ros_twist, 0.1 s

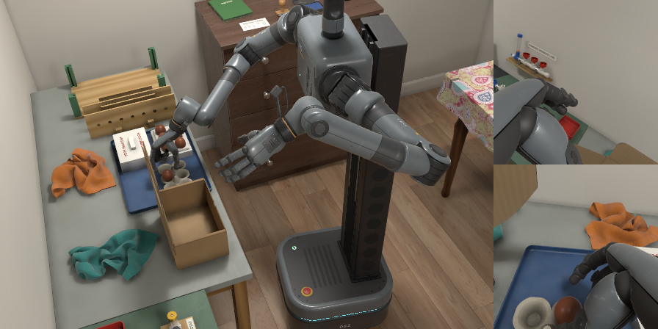R 622 -46 77, 1 46 -89, 99 -15 -6, 35, tips 17 11 124, 27 81 125, 6 43 75, -13 40 67. L 418 396 486, 68 -45 -57, -56 -83 -1, 96, tips 17 13 122, 29 -106 123, 6 -107 125, -18 -107 121. Base. Camera 496 1480 1456, -8 -73 -68, -98 16 -6

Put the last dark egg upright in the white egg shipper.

right_twist: {linear: {x: 0.001, y: 0.001, z: -0.073}, angular: {x: 0.00, y: 0.00, z: 0.00}}
right_gripper: {position: 0.035}
right_thumb: {thumb_x: 0.000, thumb_y: 0.000, thumb_z: 0.000}
right_index: {index_x: 0.000, index_y: 0.000, index_z: 0.000}
right_middle: {middle_x: 0.000, middle_y: 0.000, middle_z: 0.000}
right_ring: {ring_x: 0.000, ring_y: 0.000, ring_z: 0.000}
left_twist: {linear: {x: 0.000, y: 0.000, z: 0.000}, angular: {x: 0.00, y: 0.00, z: 0.00}}
left_gripper: {position: 0.096}
left_thumb: {thumb_x: 0.000, thumb_y: 0.000, thumb_z: 0.000}
left_index: {index_x: 0.000, index_y: 0.000, index_z: 0.000}
left_middle: {middle_x: 0.000, middle_y: 0.000, middle_z: 0.000}
left_ring: {ring_x: 0.000, ring_y: 0.000, ring_z: 0.000}
cmd_vel: {linear: {x: 0.000, y: 0.000}, angular: {z: 0.00}}
